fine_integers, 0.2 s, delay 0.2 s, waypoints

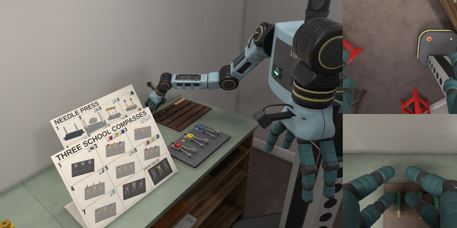R 536 -571 68, 35 -43 -83, -77 -64 0, 12, tips 19 -14 131, 19 14 131, -19 14 131, -19 -14 131. L 352 447 468, 0 0 -100, 0 -100 0, 112, tips 19 66 131, 19 -66 131, -19 -66 131, -19 66 131. Base. Camera 622 794 814, -12 -85 -51, -98 17 -5
53561,-57123,6764,25281,-11852,7561,1167,1861,-1373,13117,1857,1414,13109,-1857,1408,13089,-1857,-1410,13098,35190,44740,46846,31402,-10,-30,11170,1859,6609,13105,1857,-6607,13105,-1857,-6607,13105,-1857,6612,13102,0,0,0

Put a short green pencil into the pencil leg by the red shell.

54249,-57848,5764,25306,-11837,7578,1210,1861,-1453,13126,1857,1388,13138,-1857,1435,13109,-1857,-1530,13119,35257,44852,46821,31401,-3,-20,11170,1859,6609,13105,1857,-6607,13105,-1857,-6607,13105,-1857,6612,13102,16,19,11
